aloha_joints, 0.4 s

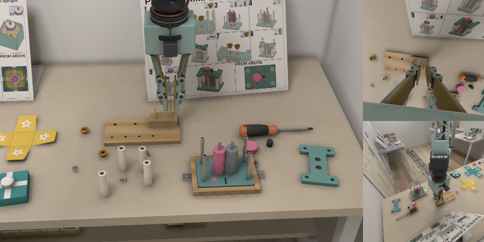R joints 38 44 87 0 49 -38, 717 -528 92, 0 0 -100, 0 -100 0, 16. Torso joints 46. Base. Camera -322 -510 869, 77 -3 -63, -5 -100 0
[0.655, 0.771, 1.525, 0.002, 0.848, -0.657, 0.09, 0.046, 0.000, 0.000, 0.000]

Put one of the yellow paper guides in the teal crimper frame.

[0.655, 0.772, 1.524, 0.002, 0.849, -0.657, 0.00, 0.046, 0.000, 0.000, 0.000]
